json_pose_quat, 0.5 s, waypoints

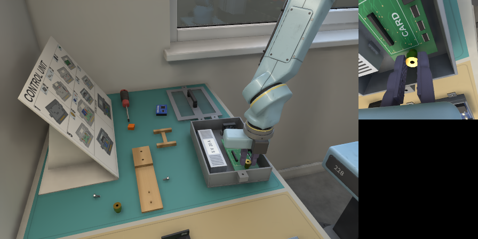R 436 -98 46, 0 0 -100, -96 28 0, 15. Base. Camera 738 308 495, -21 -80 -57, -97 25 1
{"arm": {"position": [0.436, -0.098, 0.046], "rotation": [0.002, -0.599, 0.801, 0.001], "gripper": 0.015}, "base": [0.000, 0.000, 0.000]}

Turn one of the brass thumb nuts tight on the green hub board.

{"arm": {"position": [0.444, -0.091, 0.045], "rotation": [0.000, -0.051, 0.999, 0.005], "gripper": 0.000}}
